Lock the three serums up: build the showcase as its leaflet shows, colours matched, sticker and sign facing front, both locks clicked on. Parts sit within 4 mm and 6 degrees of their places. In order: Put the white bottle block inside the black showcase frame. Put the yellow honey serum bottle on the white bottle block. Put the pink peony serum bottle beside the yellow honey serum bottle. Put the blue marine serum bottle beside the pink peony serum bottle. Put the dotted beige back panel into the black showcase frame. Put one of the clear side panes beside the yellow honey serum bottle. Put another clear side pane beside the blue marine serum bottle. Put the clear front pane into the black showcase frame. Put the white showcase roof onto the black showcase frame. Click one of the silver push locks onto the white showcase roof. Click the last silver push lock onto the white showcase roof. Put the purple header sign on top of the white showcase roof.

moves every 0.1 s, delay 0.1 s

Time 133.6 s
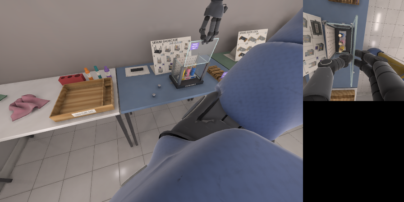C548 R585556430502600493529492405000t500489676i515509677m485509678e613447329 E453548

R500503499
R500503499
R500501498
R500499498
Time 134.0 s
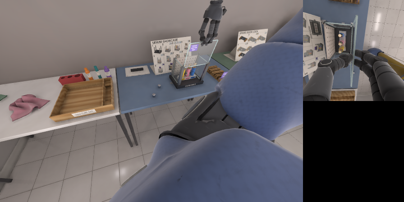C548 R585559430502600493529492405000t500489676i515509677m485509678e614448330 E453548

hold
R500498498
hold
R500500498
R501503498500500501500
R501507498
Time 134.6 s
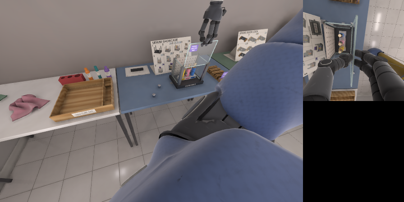C548 R585560430501600493529493405000t500489676i515509677m485509678e615449330 E453548

R501511499
R500517498
R500525498
R500531498
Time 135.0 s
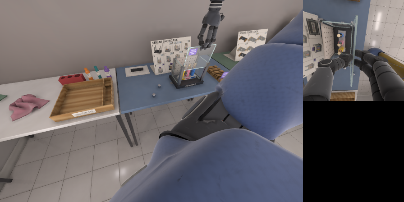C548 R585568430501600492529492405000t500489676i515509677m485509678e619453333 E453548

R500533498
R500534498500501500500
R500535498
R499533498
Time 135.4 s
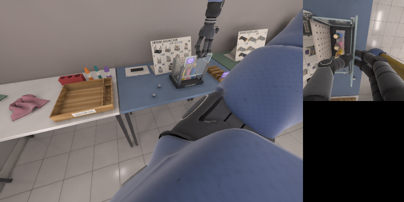C548 R585583430501600492528492404000t500489676i515509677m485509678e622459337 E453548

R500529498
R500524498
R500517498
R500511498
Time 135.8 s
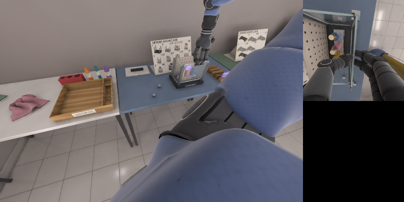C548 R585596430501600492528492404000t500489676i515509677m485509678e626467342 E453548

R500506498
R500503498
hold
hold
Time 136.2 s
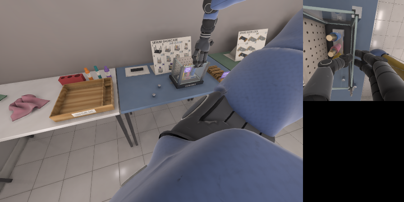C548 R585599430501600492528492404000t500489676i515509677m485509678e627468343 E453548

hold
R500499498t500510496i500492497m500491497
Rt500499500i500499500m500499500
Rt500498500i500501500m500501500
Rt500498500i500503500m500503500
Rt500497500i500504500m500504500
Rt500496500i500506500m500507500
Rt500495500
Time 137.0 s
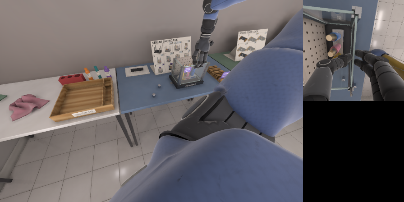C548 R585599430501600492528492404005t500485676i515512678m485512678e627468343 E453548

Rt500498500
hold
hold
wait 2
R500492498
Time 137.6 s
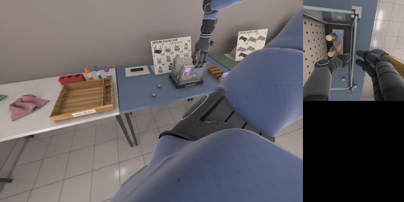C548 R585599430501600492528492404012t500482676i515516678m485517678e627468343 E453548

R499483499
R498470499
R495461500t500495500i500505500m500504499
R484460506t500489500i500511500m500510499
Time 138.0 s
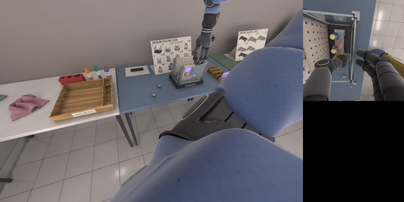C548 R584590430501600492528492404013t500482676i515517678m485517678e626465341 E453548

R471468513m500510500
R460486518500500500500
R454502521501501500500
R453510522
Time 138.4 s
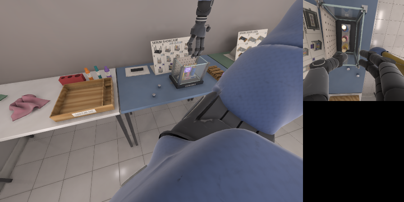C548 R571580437501600493528493404033t500471676i515527678m485527678e618460345 E453548

R454510521501501501500
R453510519
R453510519
R454509520502501501500
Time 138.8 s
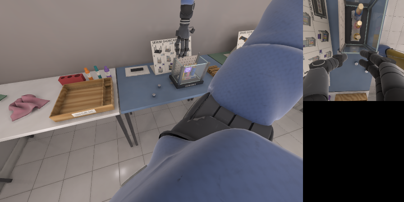C548 R550585447501600493527493404034t500471676i515527678m485527678e607464359 E453548

R454510520
R454510520
R454511521502501501500
R453510521
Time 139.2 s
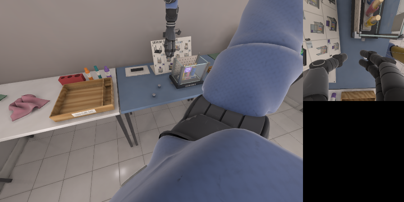C548 R530590456501600494526494404034t500471676i515527678m485527678e593467373 E453548

R454510520502501501500
R453510520
R454509521
R454509521502501501500
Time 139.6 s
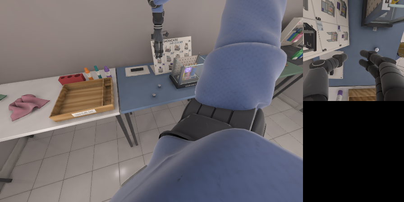C548 R510595466501600495525495403034t500471676i515527678m485527678e575470383 E453548

R454510521
R454510520502501501500
R454509520
R454510521502500501500
